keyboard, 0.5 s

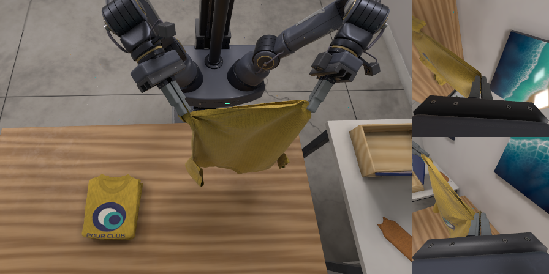R -20 507 268, 54 46 -70, -57 -41 -71, 3. L 276 507 284, -45 46 -76, 4 -85 -53, 3. Base. Camera 1892, 6 93 37, 100 -6 0

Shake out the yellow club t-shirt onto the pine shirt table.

R> a3 w2 i11 e9 l14 z2 L> d2 f1 w2 x3
